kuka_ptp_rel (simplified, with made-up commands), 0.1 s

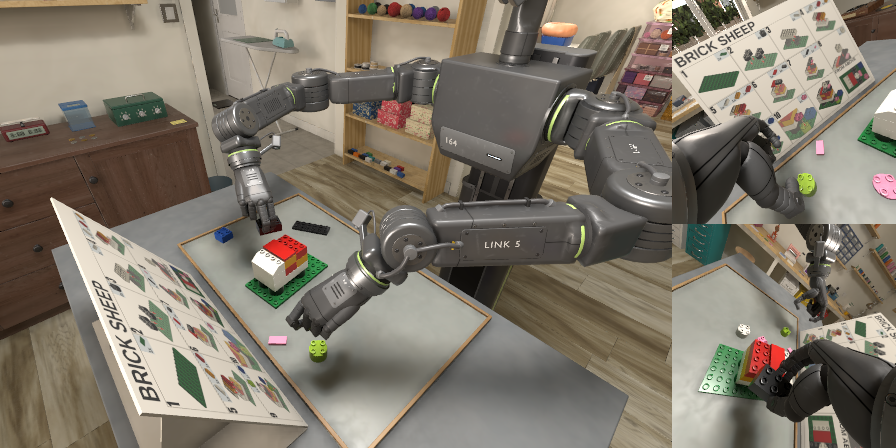R joints 87 37 -86 67 115 -66 -52, 616 -155 127, 0 0 -100, 24 97 0, 26, tips 13 20 104, 20 58 105, 6 58 105, -8 34 48, -18 34 43. L joints 88 32 -95 75 77 -45 46, 668 98 107, -4 -29 -96, -99 14 0, 27, tips 13 -12 91, 13 -67 92, 6 -36 62, -9 -34 55, -18 -32 50. Torso joints 717. Base. Camera 864 376 535, -52 -62 -59, -77 63 1

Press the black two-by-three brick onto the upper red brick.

R: PTP_REL {A1 0.03, A2 -1.43, A3 0.37, A4 -1.42, A5 0.78, A6 -2.32, A7 -3.32}
R: GRIP(11.1)
